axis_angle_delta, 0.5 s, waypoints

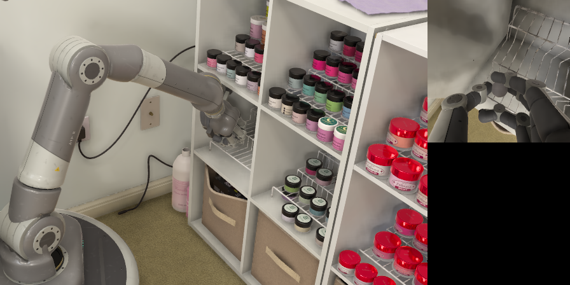R 619 388 393, 40 47 -79, 76 -65 0, 27, tips 0 -25 177, 30 -6 165, 0 26 179, -30 -23 136. Camera 202 -1035 1247, 22 83 -51, 97 -22 6

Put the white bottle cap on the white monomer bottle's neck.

position: -9.9 -3.1 0.7; rotation: -0.21 0.25 -0.95 15.4; gripper: 1.3; thumb: 0.0 1.1 -0.3; index: 0.0 0.1 0.1; middle: 0.0 -1.6 -0.5; ring: 0.0 0.0 0.1
